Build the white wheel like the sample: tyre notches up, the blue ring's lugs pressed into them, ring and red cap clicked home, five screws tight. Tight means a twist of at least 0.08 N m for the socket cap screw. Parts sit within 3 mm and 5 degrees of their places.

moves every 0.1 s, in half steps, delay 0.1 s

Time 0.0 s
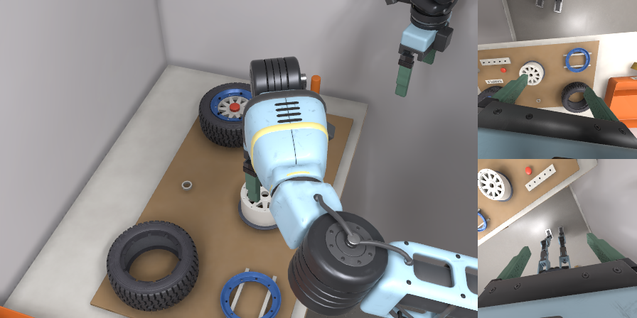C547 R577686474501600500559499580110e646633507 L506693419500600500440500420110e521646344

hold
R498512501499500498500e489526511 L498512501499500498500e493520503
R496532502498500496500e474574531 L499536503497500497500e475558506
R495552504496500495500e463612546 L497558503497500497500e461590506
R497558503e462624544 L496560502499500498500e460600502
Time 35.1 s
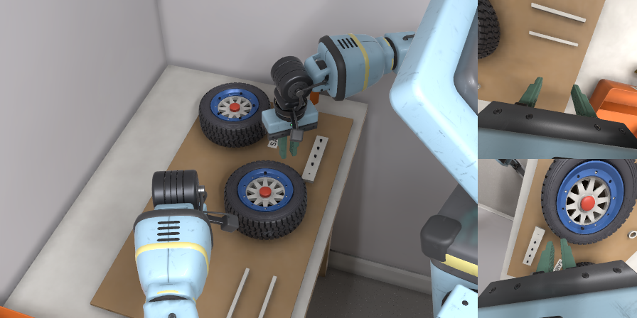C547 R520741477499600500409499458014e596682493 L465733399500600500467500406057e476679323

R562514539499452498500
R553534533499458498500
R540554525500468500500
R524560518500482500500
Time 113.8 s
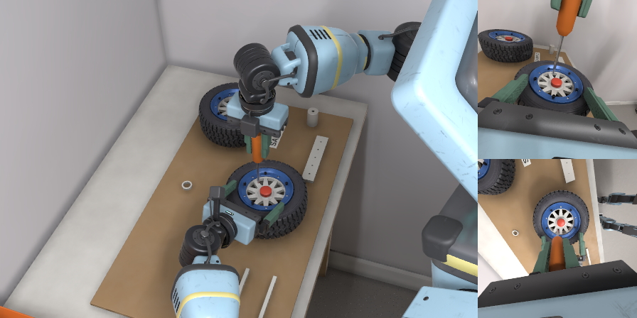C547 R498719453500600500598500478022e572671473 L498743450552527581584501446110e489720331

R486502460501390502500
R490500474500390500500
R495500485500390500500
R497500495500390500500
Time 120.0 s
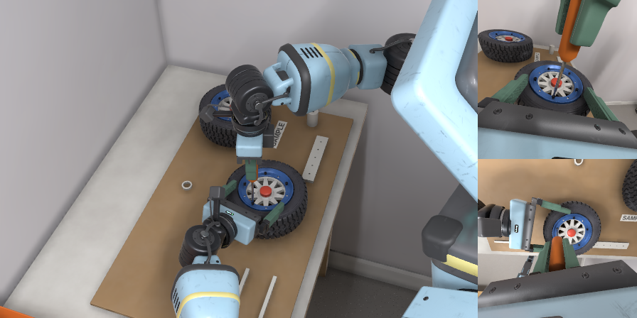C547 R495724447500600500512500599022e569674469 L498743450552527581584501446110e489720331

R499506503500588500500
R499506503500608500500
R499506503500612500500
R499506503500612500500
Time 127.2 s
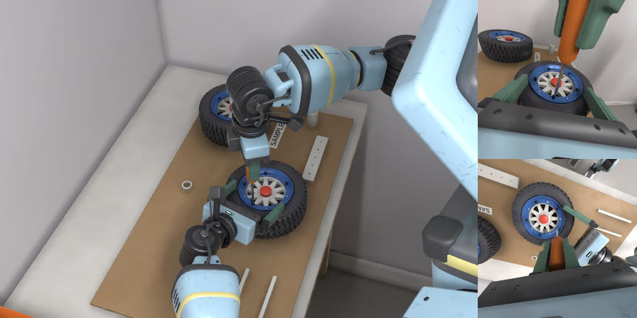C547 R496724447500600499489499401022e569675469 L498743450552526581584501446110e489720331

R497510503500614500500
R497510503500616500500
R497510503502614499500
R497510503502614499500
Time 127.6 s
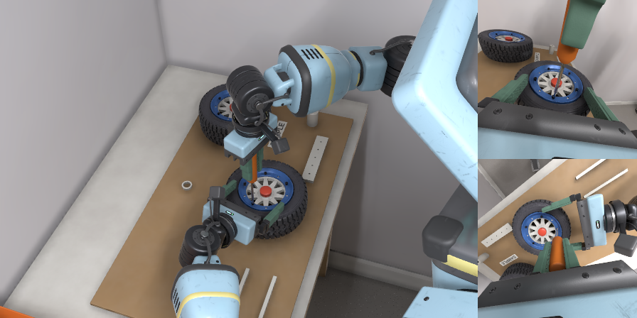C547 R496724447500600499418500443022e569675469 L498743450552527581584501446110e489720331

R499510503502614499500
R499510503502614499500
R499510503502614499500
R500510504500614500500
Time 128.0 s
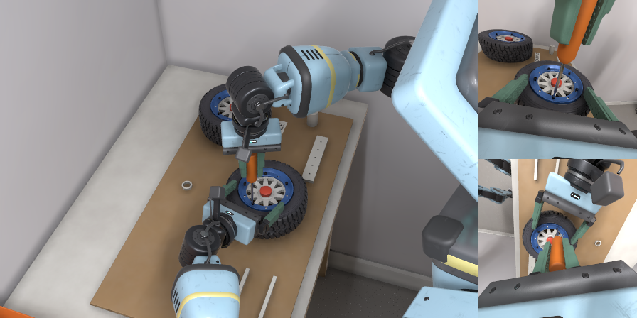C547 R495724447500600500403500524022e569675469 L498743450552527581584501446110e489720331

R500510504499612498500
R499510503499576498500
R499510503501530497500
hold
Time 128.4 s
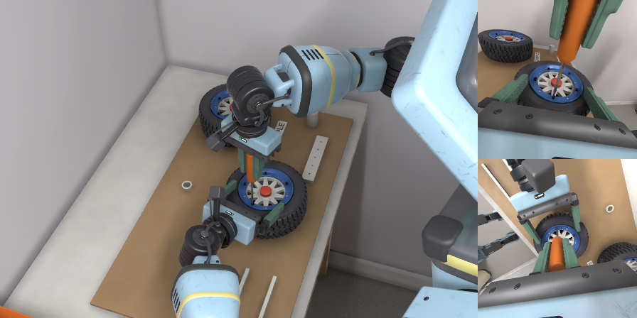C547 R495724447500600499422500563022e569675469 L498743450552527581584501446110e489720331

hold
R501502502502492499500
R501496502502474499500
R501494502500438500500
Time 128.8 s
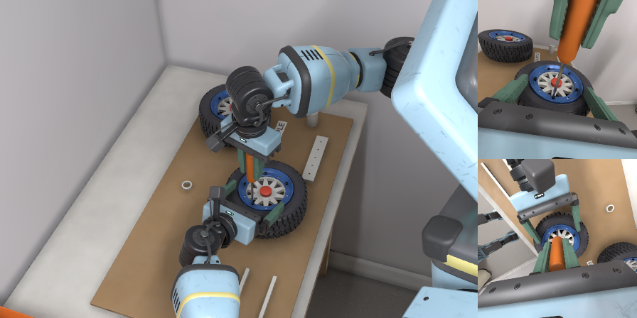C547 R495724447500600500417500556022e569675469 L498743450552526581584501446110e489720331

R500496500500404500500
R500500500501388502500
R498502501501384502500
R499502503500384500500
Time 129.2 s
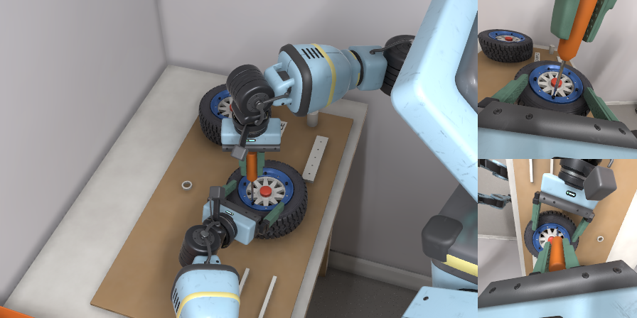C547 R495723447500600500405500469022e569675469 L498743450552527581584501446110e489720331

R500500500500386500500
R500500500501384502500
R498502501501386502500
R499502503502386499500
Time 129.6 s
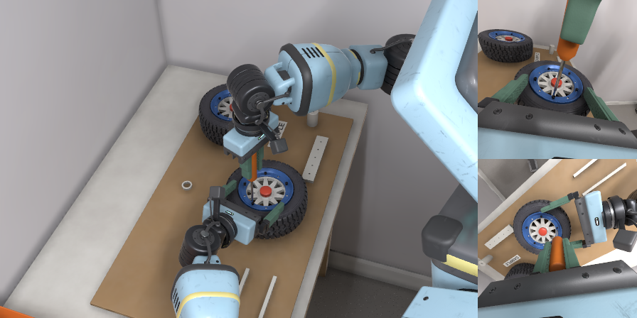C547 R496723447499600500453499412022e569674469 L498743450552527581584501446110e489720331

R500500500502384499500
R500500500500386500500
R498502501500386500500
R499502503500384500500
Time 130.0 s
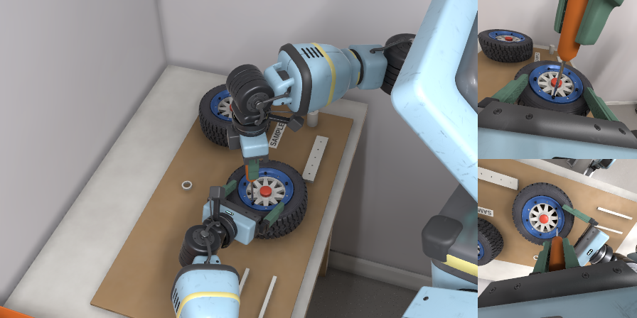C547 R496723447500600500548500412022e569674469 L498743450552527581584501446110e489720331

R500500500501384502500
R498500501501386502500
R499502503500386500500
R498502501500386500500
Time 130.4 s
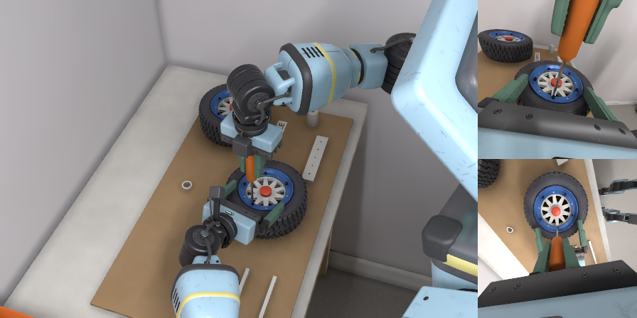C547 R496723447500600500596500471022e569674469 L498743450552527581584501446110e489720331

R498502501500386500500
R498500501502384499500
R500500500502386499500
R500500500500384500500
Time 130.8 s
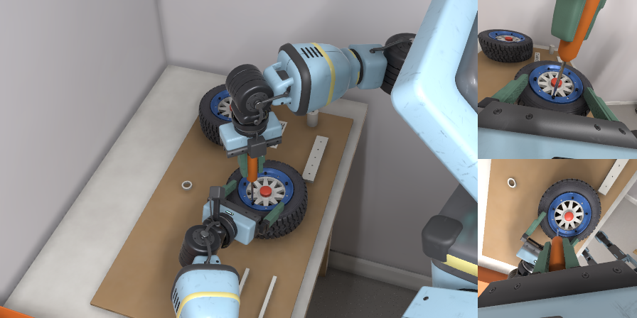C547 R496723447500600500578500563022e569673469 L498743450552527581584501446110e489720331

R498500501500384500500
R498500501501386502500
R500502500501394502500
R501510502500432500500
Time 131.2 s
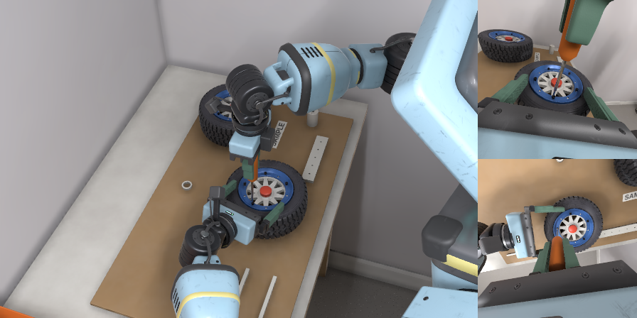C547 R495723447500600500508500600022e569673469 L498743450552527581584501446110e489720331

R499516503499484498500
R498512501500544500500
R499506503500590500500
R499506503500608500500
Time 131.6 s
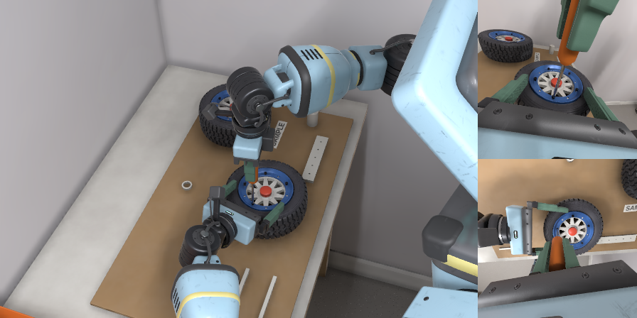C547 R496725447500600499547501588022e569674469 L498743450552527581584501446110e489720331

R499506503499614498500
R499506503500614500500
R499506503500612500500
R499506503500614500500
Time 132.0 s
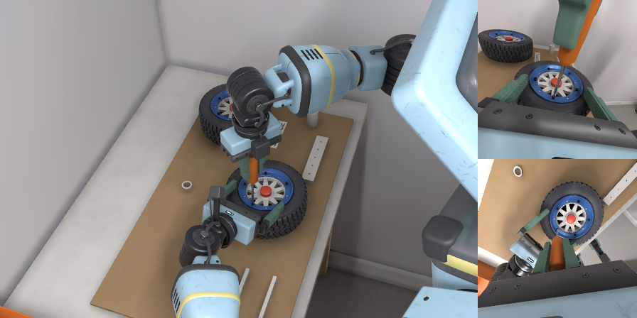C547 R496725447500600499597500523022e569674469 L498743450552526581584501446110e489720331

R498506501500614500500
R498506501500614500500
R498506501500614500500
R499506503500612500500
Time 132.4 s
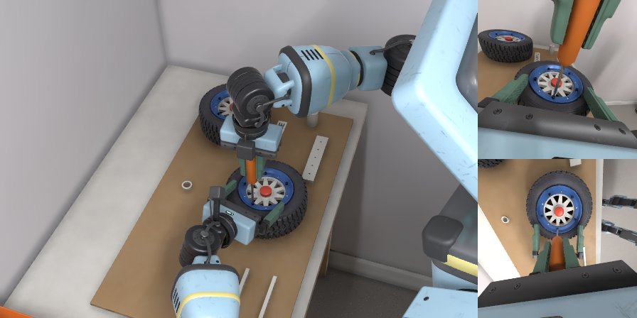C547 R496725447500600500581500441022e569675469 L498743450552526581584501446110e489720331

R499506503500612500500
R499506503500614500500
R498506501500614500500
R498506501500614500500
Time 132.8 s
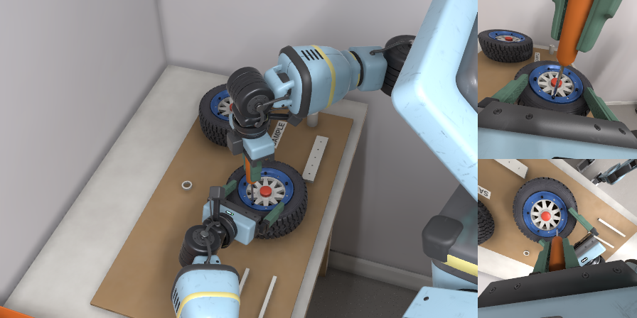C547 R496725447500600500510500400022e569675469 L498743450552526581584501446110e489720331

R498506501500614500500
R498506501500614500500
R498506501500614500500
R498506501500614500500
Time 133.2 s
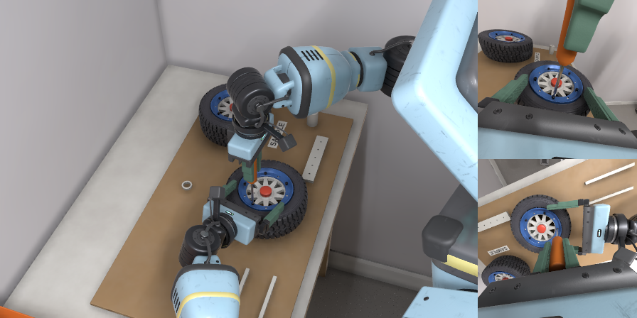C547 R496725447500600500440500420022e569675469 L498743450552526581584501446110e489720331

R499506503500616500500
R499506503500618500500
R497506503499618498500e499512498
R497506503499614498500
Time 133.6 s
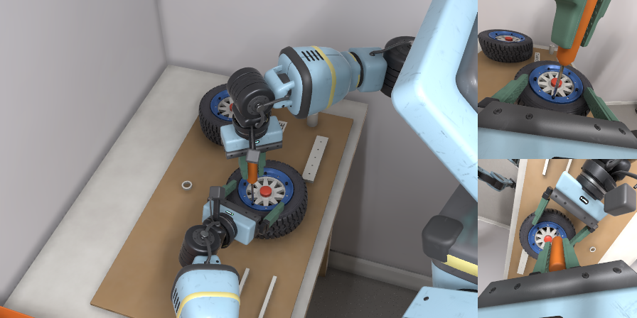C547 R496725447500600499400500495022e569676469 L498743450552526581584501446110e489720331

R499506503500614500500
R499506503500608500500
R499506503500572500500
R498506501502528499500
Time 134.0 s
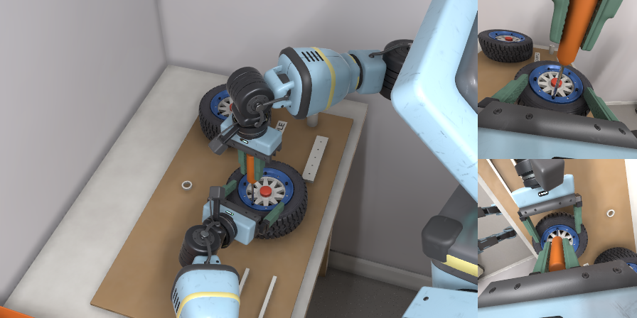C547 R496725447500600499421500562022e569677469 L498743450552527581584501446110e489720331

hold
hold
R499498503500490500500
R499492503500472500500
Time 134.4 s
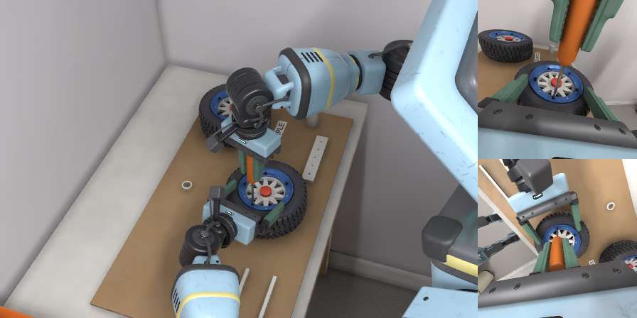C547 R495725447500600500419501559022e569677469 L498743450552526581584501446110e489720331

R499490503500438500500
R499490503501404502500
R500498500501388502500
R500502500500386500500
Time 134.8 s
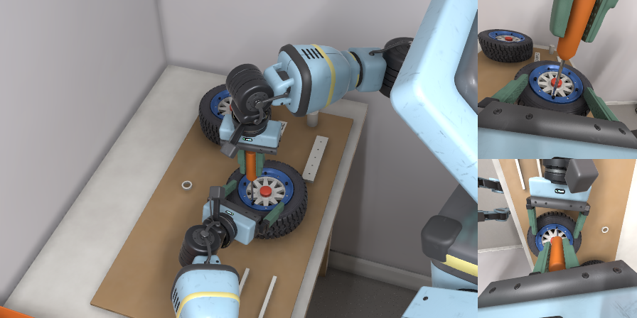C547 R495723447500600500400500501022e569676469 L498743450552527581584501446110e489720331

R500502500500386500500
R500502500501386502500
R500502500501386502500
R500500500502384499500
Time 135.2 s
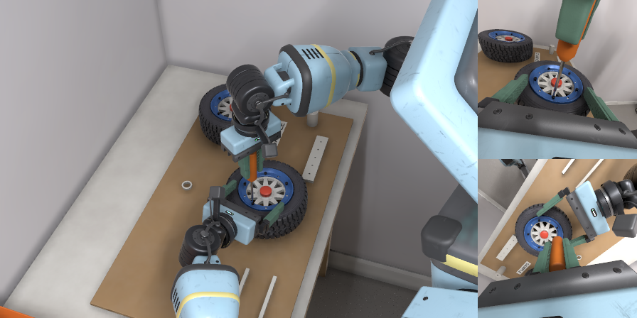C547 R496723447500600500443500418022e569675469 L498743450552527581584501446110e489720331

R498500501502384499500
R498502501500384500500
R501502502501386502500
R501500502501384502500
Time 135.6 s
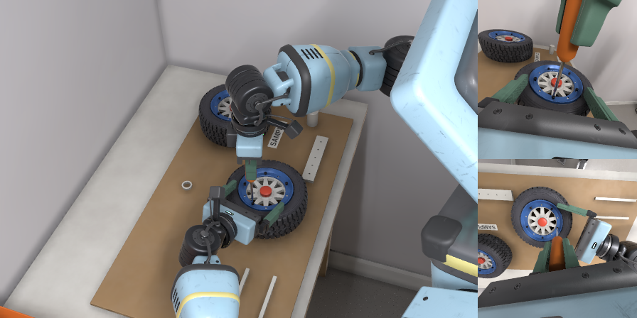C547 R496723447500600500517500401022e569675469 L498743450552527581584501446110e489720331

R499500503500386500500
R498500501500384500500
R498500501500386500500
R498500501500386500500
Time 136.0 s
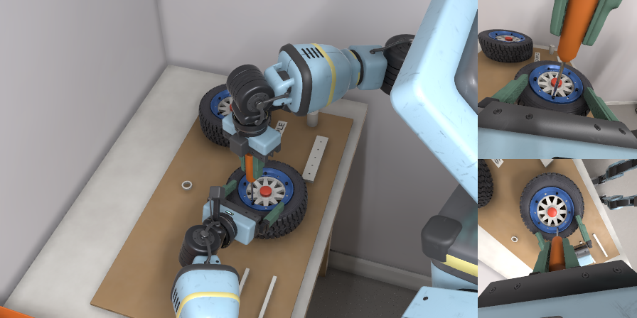C547 R496723447500600500591500459022e569674469 L498743450552527581584501446110e489720331

R500502500500384500500
R500502500501384502500
R498500501501386502500
R498500501502386499500
